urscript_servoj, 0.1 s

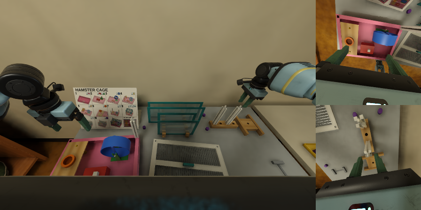R joints 102 48 -105 49 100 -81 -89, 560 -510 998, 0 0 -100, 100 -1 0, 35. L joints 107 74 -89 128 96 -94 54, 332 332 1084, 0 -1 -100, 0 -100 1, 110. Torso joints 509. Base. Head 0 45. Camera 106 0 1436, 71 0 -71, 0 -100 0
servoj([1.7732, 0.8395, -1.8290, 0.8572, 1.7405, -1.4101, -1.5579]) # right
rq_move(175) # right
servoj([1.8593, 1.2991, -1.5604, 2.2427, 1.6793, -1.6433, 0.9482]) # left
rq_move(0) # left
set_torso([0.509])
set_base([0.000, 0.000, 0.0000])
set_head([0.0006, 0.7868])

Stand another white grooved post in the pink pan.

servoj([1.7602, 0.8367, -1.8246, 0.8481, 1.7436, -1.4021, -1.5687]) # right
set_head([-0.0014, 0.7872])
